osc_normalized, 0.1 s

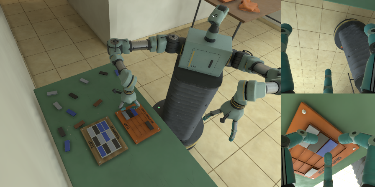R 434 -371 845, 0 1 -100, -86 51 0, 44, tips 0 -30 133, 26 15 133, -26 15 133. L 533 129 1077, 0 0 -100, 0 -100 0, 142, tips 0 82 147, 71 -41 147, -71 -41 147. Base. Camera 1123 -160 1830, -64 -13 -76, -29 95 8

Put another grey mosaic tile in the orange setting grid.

[-0.048, -0.145, -0.002, -0.001, 0.001, 0.024, 0.38, 0.000, 0.000, 0.000, 0.000, 0.000, 0.000, 0.000, 0.000, 0.000, 0.000, 0.000, 0.000, 0.000, 0.000, 0.000, -1.00, 0.000, 0.000, 0.000, 0.000, 0.000, 0.000, 0.000, 0.000, 0.000, 0.000, 0.000, 0.000]
